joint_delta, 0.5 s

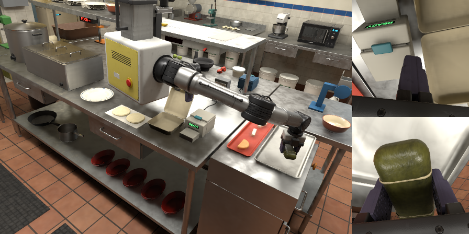R joints 61 80 -83 73 -88 68 -44, 418 -675 91, 1 0 -100, 58 -81 1, 54. L joints 63 -7 -81 116 69 -112 107, 258 -129 198, 0 0 -100, 17 99 0, 0. Torso joints 469. Base. Camera -690 -963 822, 62 60 -51, 72 -69 7

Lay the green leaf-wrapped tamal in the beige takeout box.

R527592538767453573338496 L500500500500500500500501 B500500500
